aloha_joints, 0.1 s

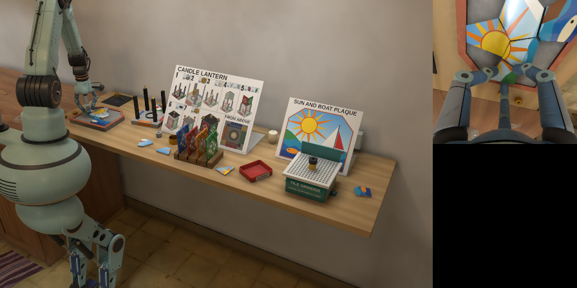R joints -28 30 119 -8 25 -132, 359 201 40, 0 0 -100, -97 23 0, 31, tips 0 -21 146, 22 11 146, -22 12 146. Torso joints 285. Base. Camera -874 -1161 848, 76 41 -51, 47 -88 -2
[-0.484, 0.525, 2.078, -0.139, 0.428, -2.304, 0.22, 0.000, -0.021, 0.146, 0.022, 0.011, 0.146, -0.022, 0.012, 0.146, 0.285, 0.000, 0.000, 0.000]

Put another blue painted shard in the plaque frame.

[-0.485, 0.524, 2.079, -0.140, 0.427, -2.302, 0.12, 0.000, -0.018, 0.145, 0.014, 0.008, 0.143, -0.015, 0.009, 0.143, 0.285, 0.000, 0.000, 0.000]
